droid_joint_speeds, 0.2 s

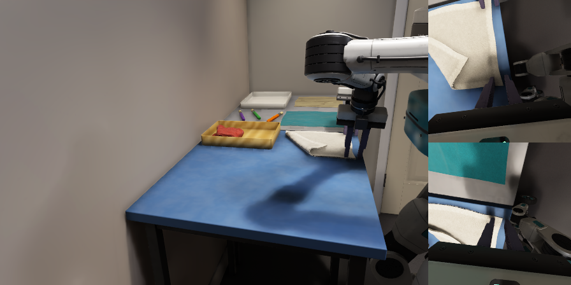R joints 105 108 -123 139 -97 70 -57, 248 -326 16, 7 26 -96, -100 4 -6, 27. L joints 92 1 -108 118 -108 61 29, 259 -105 16, 5 -27 -96, -100 4 -6, 27. Torso joints 324. Base. Camera 379 882 416, 31 -89 -34, -95 -31 -7

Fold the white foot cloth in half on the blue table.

[0.00, -0.03, -0.01, -0.02, 0.01, 0.00, 0.01, 1.00, 0.00, -0.03, 0.02, -0.05, 0.07, 0.01, -0.04, 1.00, -0.001, 0.000, 0.000, 0.00]
